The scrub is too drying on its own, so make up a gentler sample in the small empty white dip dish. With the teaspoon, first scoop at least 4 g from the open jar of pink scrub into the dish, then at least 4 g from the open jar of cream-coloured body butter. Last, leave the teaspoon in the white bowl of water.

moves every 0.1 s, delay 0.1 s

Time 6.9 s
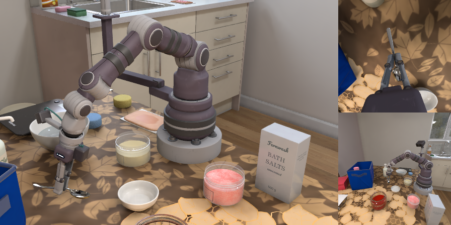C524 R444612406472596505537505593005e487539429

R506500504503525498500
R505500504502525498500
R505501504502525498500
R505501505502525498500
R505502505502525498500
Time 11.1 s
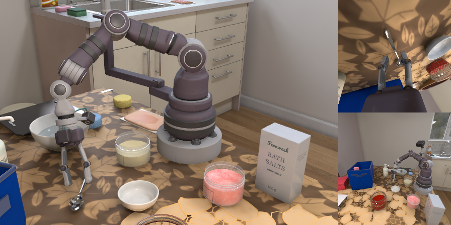C524 R449614417518591463598480497032e468541459

hold
hold
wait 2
R500502500
R500505501500499500500
R500507502500498500500
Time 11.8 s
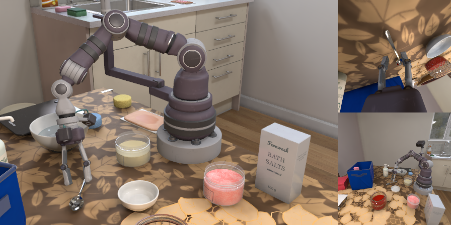C524 R449614417518590459598479497032e468542462

R500509502500497500500
R500508502
R500507501500498500500
R499504501
hold
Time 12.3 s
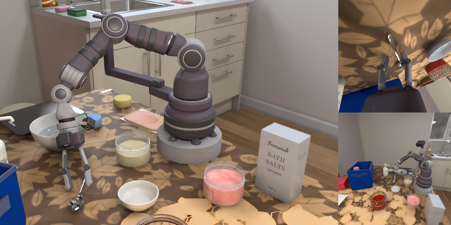C524 R449617418519589459598479500032e467544462

hold
R500501501500500500468
hold
hold
hold
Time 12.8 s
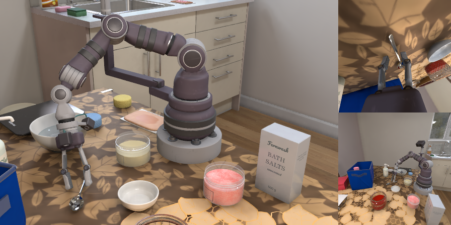C524 R449617418519589459598480500030e467544462

R501501500
hold
hold
hold
hold
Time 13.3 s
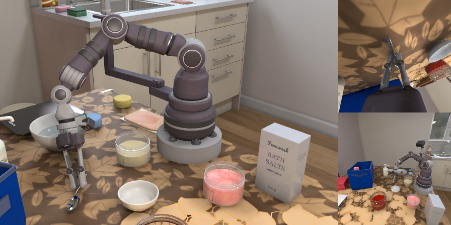C524 R449617418519589459598479500006e467544462

hold
R501494500
R502486500500501500500
R505475501501503500500
R510465501502506501500
R519456501504510501500
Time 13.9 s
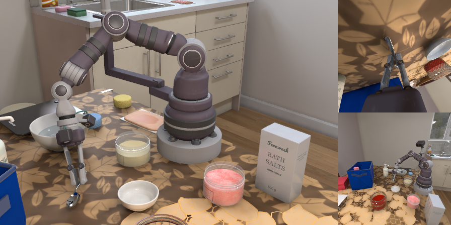C524 R450613418518590460598480498006e469539463

R527451501505514501500
R535453501507517500500
R539459501507519499500
R542470501508521497500
R543480501508522494500
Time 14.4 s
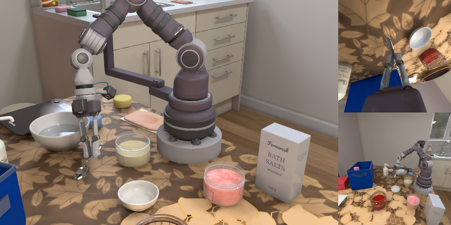C524 R460597418510592463596482480006e479525466

R543488500509522492500e531479493
R543492499508522490500e529483490
R542494497508522490500e527486489
R542495497508522489500
R541495496507522489500
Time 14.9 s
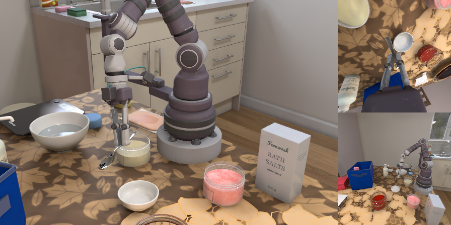C524 R476591418508595471584478451006e492516464

R540495495507522489500
R539495495507522490500
R539495494508522490500
R538495495508521489500
R538495494508521489500
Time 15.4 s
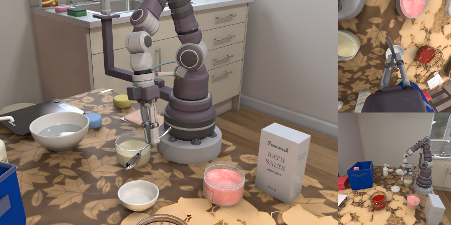C524 R491589416513596477563474427006e500513461

R537495494508522489500
R536495493508522490500
R535496493507522490500
R534496493507522490500
R533496492507522490500
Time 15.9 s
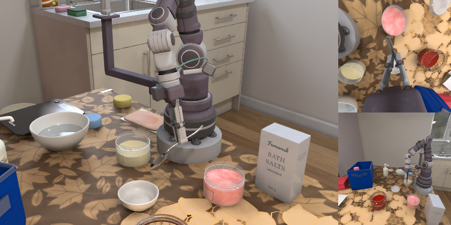C524 R506587414521596482535476410006e504513459

R532496492508522490500
R531496492508522490500
R531496492508522489500
R530497492507522489500
R529497492507522490500
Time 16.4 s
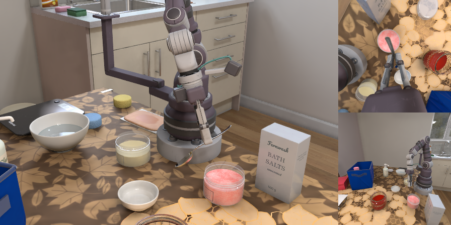C524 R518586411528595485505483402006e501514457

R528498492508522490500
R528498493508522490500
R527498493508522490500
R526498493508522490500
R524499494507521491500
